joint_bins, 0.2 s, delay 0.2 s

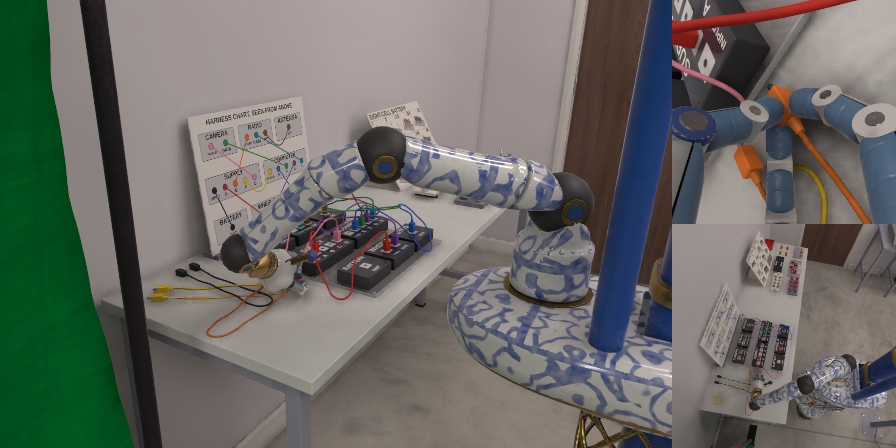R joints -39 68 -14 68 -37 76 -45, 578 93 822, 8 -82 -57, -4 57 -82, 8, tips 0 -9 145, 13 5 146, -13 4 146. Torso joints 509. Base. Camera -92 1018 1375, 49 -80 -34, -85 -52 0

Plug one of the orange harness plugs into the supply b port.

128 124 128 130 128 130 126 0 128 128 128 128 128 128 128 128 128 128 128 128 128
